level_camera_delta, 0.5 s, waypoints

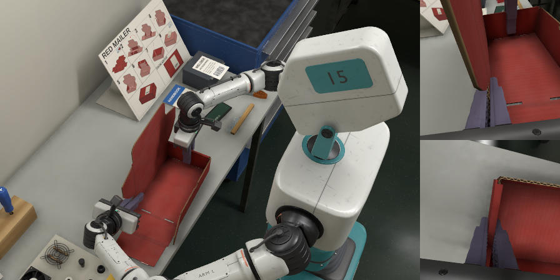R 11 1444 1087, 0 100 1, -40 1 -92, 9. L -138 1441 930, 35 49 80, 92 0 -40, 3. Base. Camera 1477, 4 78 63, 100 -6 0

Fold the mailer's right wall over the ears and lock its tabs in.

R498518498499500500497 L500504498499499500498 B500500500
